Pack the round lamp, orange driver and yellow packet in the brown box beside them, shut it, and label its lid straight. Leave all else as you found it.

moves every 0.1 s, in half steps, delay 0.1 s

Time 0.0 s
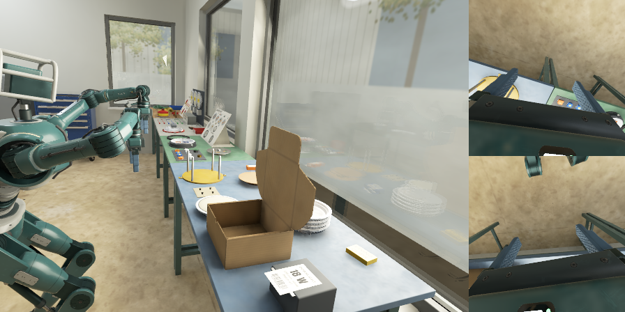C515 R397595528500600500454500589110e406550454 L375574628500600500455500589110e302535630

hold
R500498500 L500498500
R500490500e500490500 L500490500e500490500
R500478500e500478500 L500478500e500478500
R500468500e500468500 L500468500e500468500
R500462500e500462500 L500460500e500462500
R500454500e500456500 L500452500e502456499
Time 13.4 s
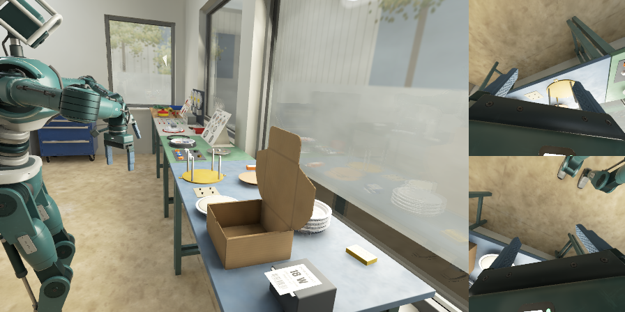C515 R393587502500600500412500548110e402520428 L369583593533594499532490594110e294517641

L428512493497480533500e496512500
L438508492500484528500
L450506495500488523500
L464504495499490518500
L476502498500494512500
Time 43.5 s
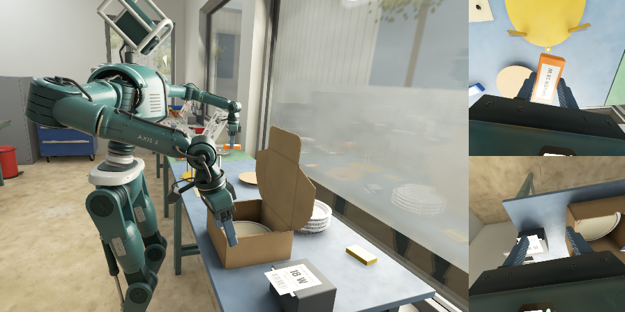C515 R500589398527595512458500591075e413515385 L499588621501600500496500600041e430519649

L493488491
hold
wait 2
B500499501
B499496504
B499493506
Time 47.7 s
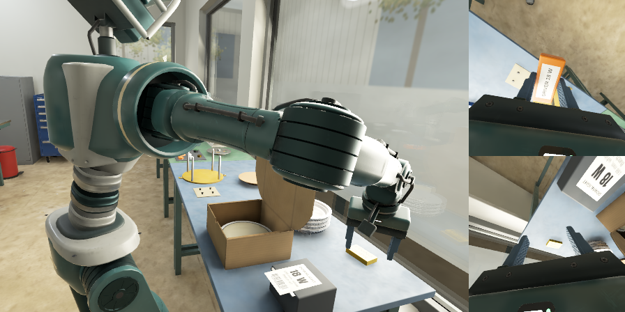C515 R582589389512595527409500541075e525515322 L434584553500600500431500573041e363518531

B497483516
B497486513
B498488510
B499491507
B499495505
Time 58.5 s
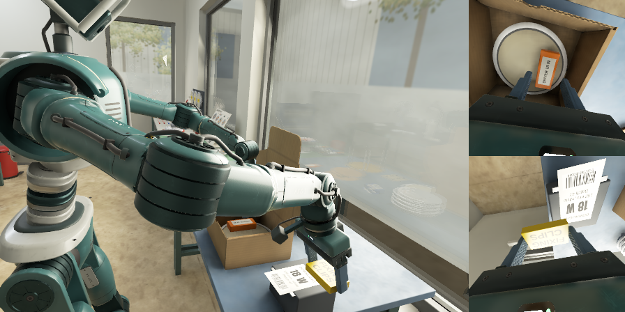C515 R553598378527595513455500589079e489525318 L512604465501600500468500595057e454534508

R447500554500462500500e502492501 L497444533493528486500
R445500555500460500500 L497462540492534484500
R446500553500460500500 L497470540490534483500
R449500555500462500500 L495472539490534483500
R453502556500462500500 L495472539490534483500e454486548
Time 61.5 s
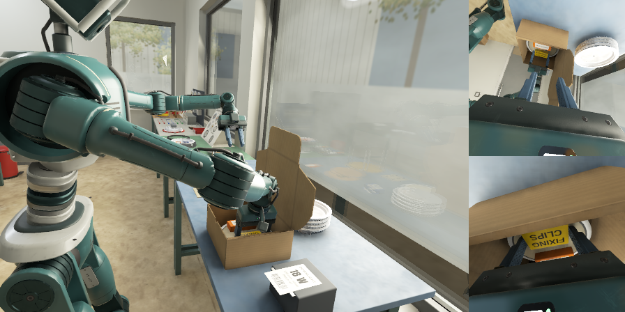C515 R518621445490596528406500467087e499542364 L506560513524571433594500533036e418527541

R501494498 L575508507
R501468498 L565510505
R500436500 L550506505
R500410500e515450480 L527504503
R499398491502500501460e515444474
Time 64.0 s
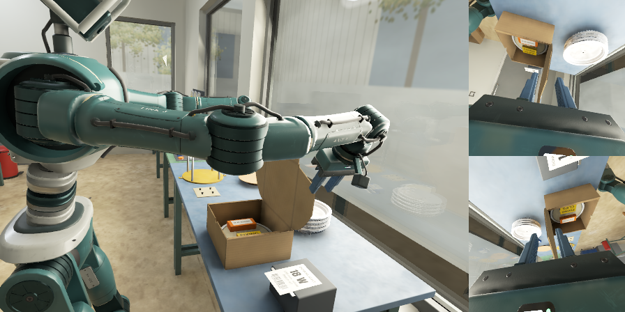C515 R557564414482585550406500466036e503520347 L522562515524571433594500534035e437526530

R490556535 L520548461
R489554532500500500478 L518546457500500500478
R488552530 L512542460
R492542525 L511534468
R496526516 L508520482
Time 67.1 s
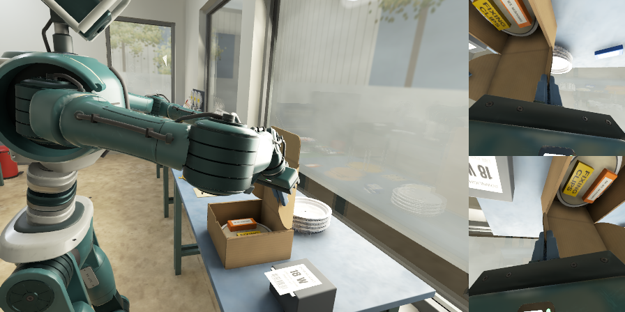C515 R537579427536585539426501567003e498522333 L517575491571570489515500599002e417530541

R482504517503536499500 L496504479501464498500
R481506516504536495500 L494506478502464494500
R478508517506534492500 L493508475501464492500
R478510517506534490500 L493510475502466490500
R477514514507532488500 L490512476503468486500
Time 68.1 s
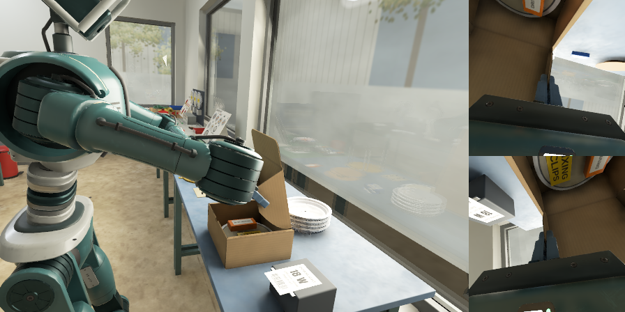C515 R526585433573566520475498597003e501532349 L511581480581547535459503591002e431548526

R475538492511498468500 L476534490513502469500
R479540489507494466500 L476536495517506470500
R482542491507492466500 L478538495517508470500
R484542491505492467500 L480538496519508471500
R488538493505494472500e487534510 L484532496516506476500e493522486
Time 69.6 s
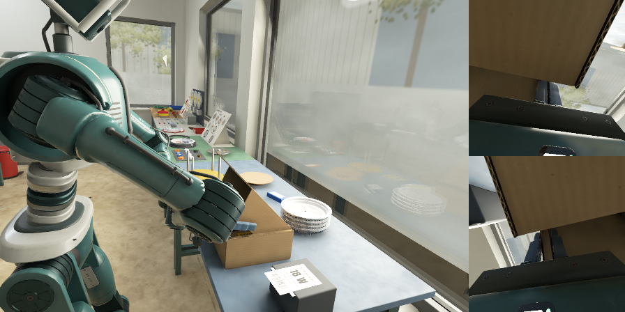C515 R518599429592524532468499595025e495550351 L502594477594501534466501594002e423562521

hold
R497500497
R474500489
R444498479e492514494
R423498466497498501500e483524478
R424496453495496502500e469532448
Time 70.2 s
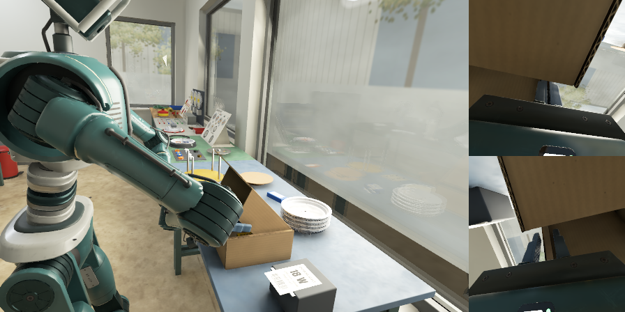C515 R512599427592524532468499595026e494552350 L502594477594501534466501594002e423562521

R462494435488488508500e474498407
R508490423480480511540
R536480433478474512540
R542470450477474514540
R544460466477474514532
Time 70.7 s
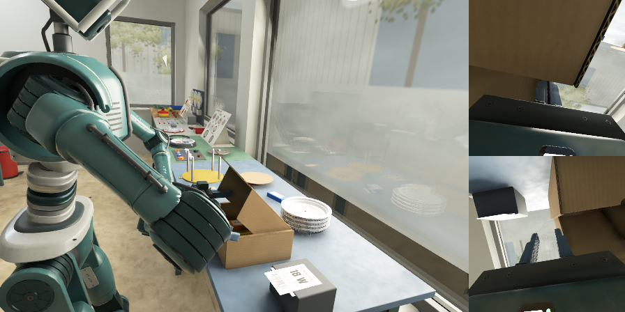C515 R506596411585535540455508589037e489545328 L502594477594501534466501594002e423562521

R545456475477474514500e482404434
R546454478477474514500e477408445
R544452482477474514500e473418454
R538452487477474514500e471438460
R529452493477474514500e477450473 Le500500500
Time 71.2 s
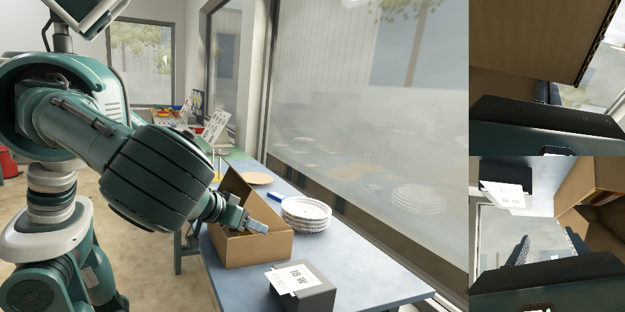C515 R518584404568555548434518573069e484520310 L502594477594501534466501594002e423562521

R517454501477474514500e488454488
R507454509477474514500e499458502
R498456516477474514500
R490458520477474514500
R487458521475476513500e519458527
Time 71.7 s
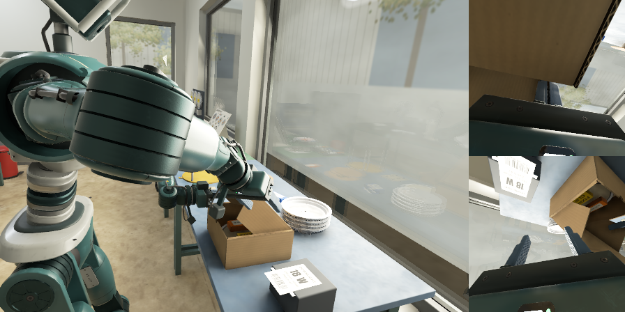C515 R522572405548572549416522550069e481508308 L502594477594501534466501594002e423562521

R484460524474474515500
R484462528476474516500
R483462532477474514500
R482464538477474514500
R482466544477474514500
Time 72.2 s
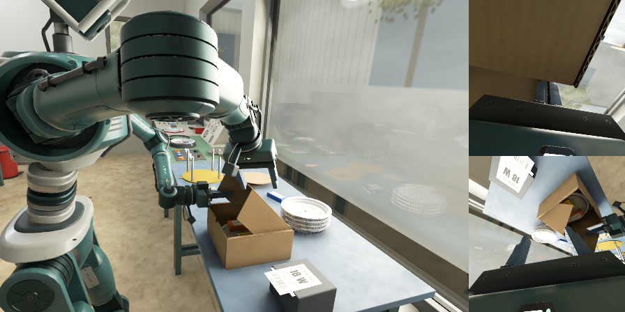C515 R518561411528587541405519524069e487496317 L502594477594501534466501594002e423562521

R481472551477474514500
R481476557477474514500
R480478563477474514500
R479480567477474514500e524474605
R479480567477474514500
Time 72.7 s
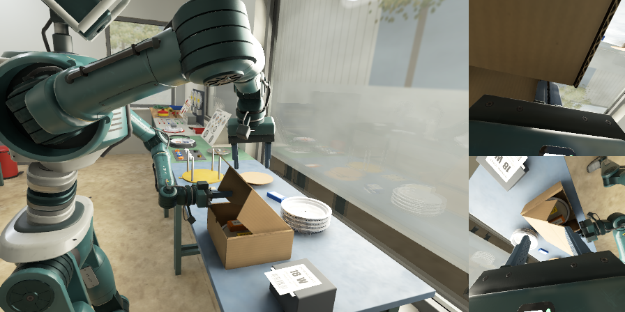C515 R513553425508597525400508498069e495488339 L502594477594501534466501594002e423562521

R481480568477476514500
R484496565477476514500
R486514561478474512500
R491532548480478511500
R495542537485484509500e498524573
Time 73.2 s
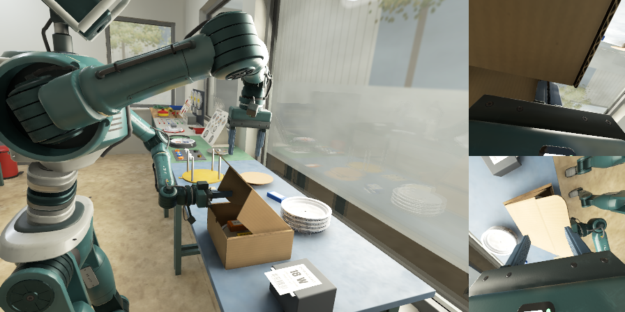C515 R508551443491600503404492474069e499487368 L502594477594501534466501594002e423562521

R499530519492490503500e498516540
Re499506513
hold
R503500499
R501504498
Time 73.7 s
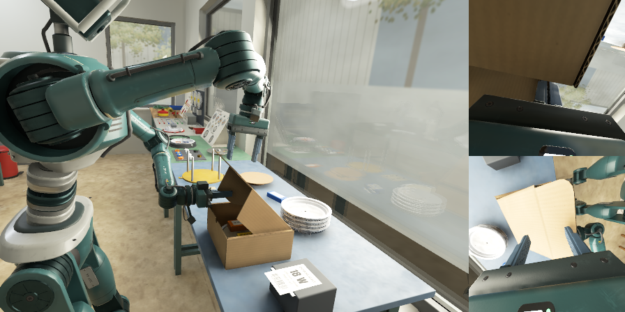C515 R507557447487599495407487467069e499491378 L502594477594501534466501594002e423562521

R497522492
R492540488499502502500
R488550488
R485554489499500502500e507518494
R488556493e505516498 L503500499499498502500
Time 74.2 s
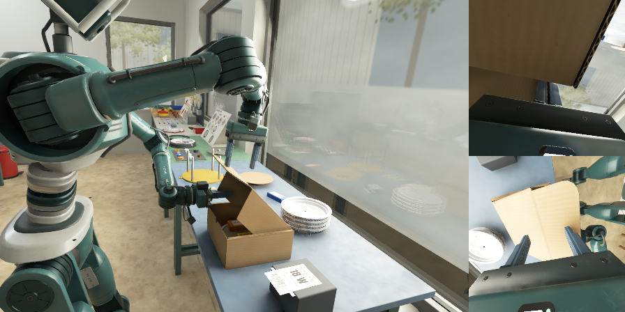C515 R506563446486599495406486468069e500494376 L502595477594501534466501594002e423562521

R495554496502500496500
R503542499505500483500
R507528499510500470500
R511522500513500464500 L500500500
R514526502512500466500
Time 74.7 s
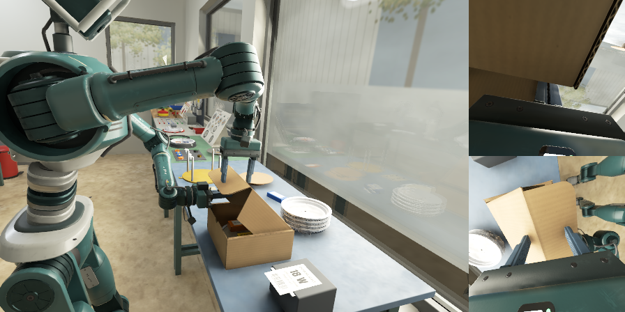C515 R504574445496600499406496467069e501495374 L503595477594501534466501594002e423562520

R521532507508500475500e495492511
R525534508503500486500
R527530509500500500500
R523524507495500511500 L502500501499500502522
R516516502496500509500 L500500500
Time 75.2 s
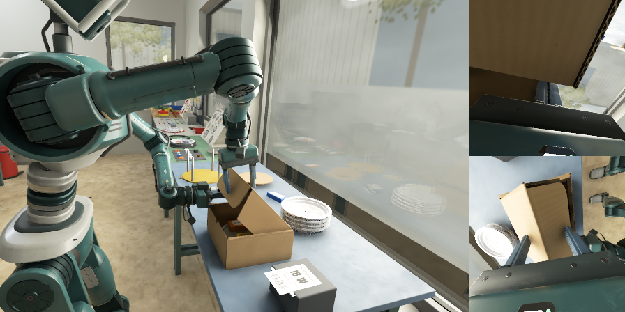C515 R509580447512599505406513468069e500495376 L502595477594501534466501594002e423562521

hold
hold
R504502500 L496502498
L475502492
L450500484
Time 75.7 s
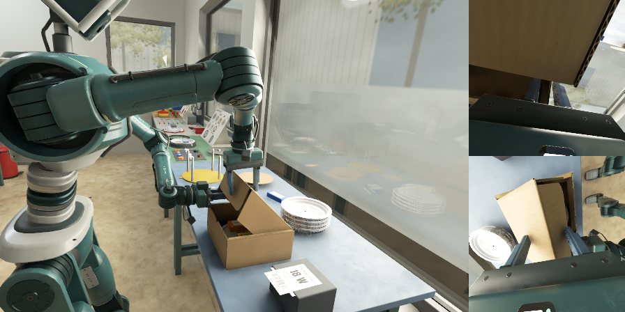C515 R510582447508600503406508467069e501498377 L502594477594502534466501594024e423562521

L428500481e477512503
R503504499 L418498490e472508510
R497514497503500488500 L429494525e461490532
R489528495507500477500 L449492561e451468551
R483540493509500469500 L467492571e453462550
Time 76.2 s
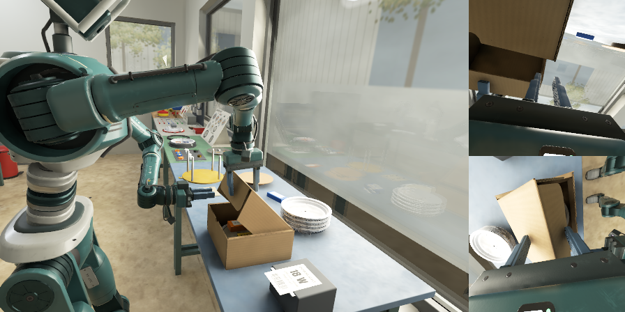C515 R510583447510599504406511468070e501497376 L485594476594502534466501594024e416564524

R482546492510500465500 L476494557e462468539
R482552492512500466500e496508524 L489496532
R483550493512500466500e507540516
R484542496511500474500
R488532497507500483500
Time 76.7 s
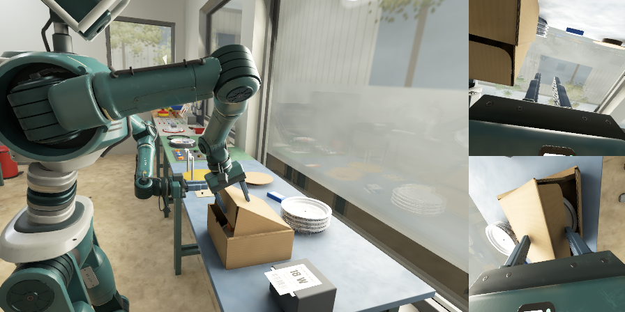C515 R505594445540591513414542470070e500498381 L479592488594502534466501594024e408557532

R489520495498500504500
R485512494490500524500
R481510494488500534500 L500500500
R479514493488502538500
R475524492488502538500
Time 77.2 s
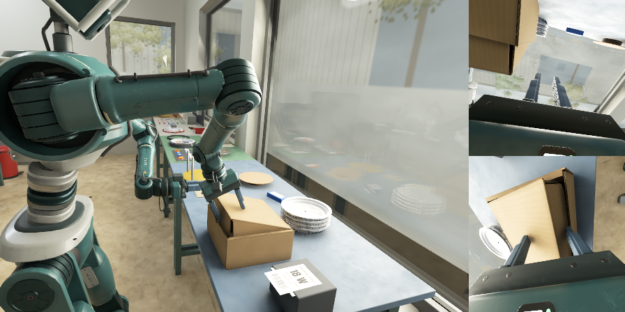C515 R502600444534593511412536469071e501502381 L479593488594502534466501594024e408557532

R475530492489500537500
R481534494491500527500
R489530495493500517500e501522503
R493520497
R498506499498500504500
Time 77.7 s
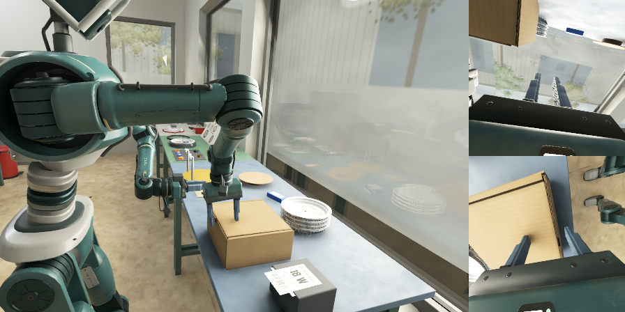C515 R497607442508600503406509467069e502509379 L479593488594502534466501594024e408557532

hold
R500500500
R500496500 L500500500502500501476
R501468498501500498500 L507500499505506509500
R508440497502500496462 L517500496508512516500
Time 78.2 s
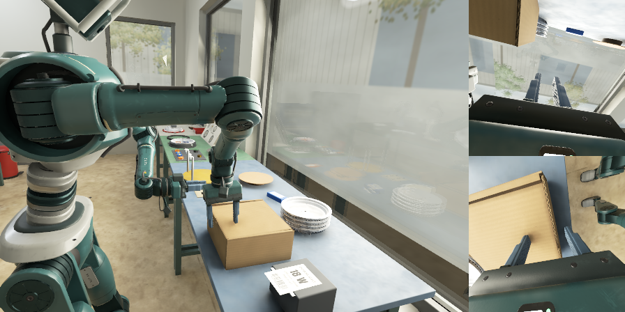C515 R496607442506600502406507467069e502510380 L479593488594502534466501594019e408557532

R538440481506500485500 L524502495512518522500
R570458466511498474500e500454452 L528502494515520526500
R590478455512498466500e504478439 L529502493515520526500
R593488454513498464500e507506425 L529502493515520528500
R593492452513498462500e507532414 L528502494516522528500
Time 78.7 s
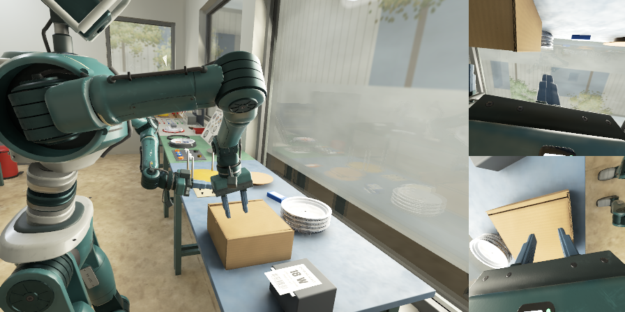C515 R509595436523597509409525467040e502500369 L485593486596517521481485597000e409549537

R592492451513500462500e502530421 L528500494516522528500
R585492451513500462500e498538421 L526502494516522528500
R575490449513498462500e492538419 L526502495515520526500
R549490438513498462500 L526504495515520526500
R518492430513498462500e476544406 L524502495516522528500
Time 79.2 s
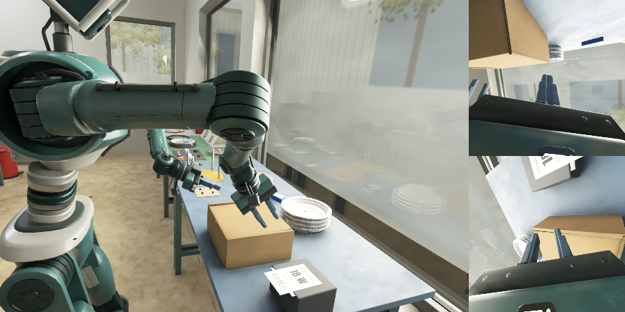C515 R532593423553582520423557472031e503509348 L493593485592539507506468595000e412538540

R491490423513498462500e465552397 L524500495516522528500
R473490418513498462500e454552397 L524502495516520528500
R466488415515498463500e438552392 L525502497516520528500
R462488413515498463500e428548397 L525502497516520528500
R462488413513498462500e418546405 L523502497515520528500
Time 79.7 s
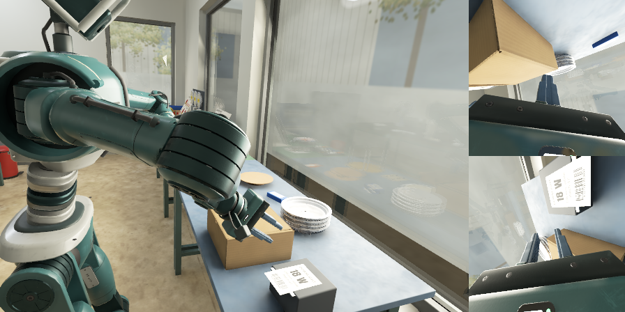C515 R529591402576557531447582480031e492521321 L499594484580560498533460585000e420525540

R463488416512498462500 L522502498515520528500
R467488428511498468500 L522500500516520528500e542446476
R473490445509498473500e444508453 L522500500516522528500e537456472
R485494468504498484500 L520502498516522528500e537464474
L520502498516520528500e542468467
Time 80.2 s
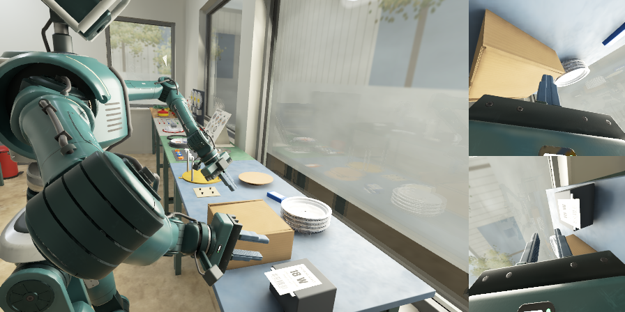C515 R520587383589528536474596490031e473528301 L506594483561579494558460571000e431511535

L520500498516520528500e540474467
L522498500516520528500e537488468
L520498499516522528500e535496469
L520498499516522528500e536496465
L520500499515522528500
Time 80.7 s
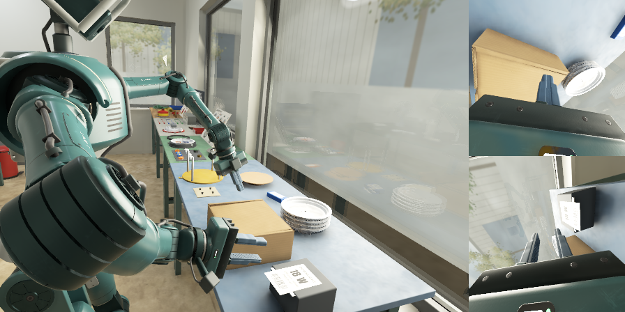C515 R520587381589526537476597490031e471528300 L511593483539592498579468552000e441506527

L520498499515520528500
L518498499513518525500
L513498499510514517500
L506498500507508509500
L502498501
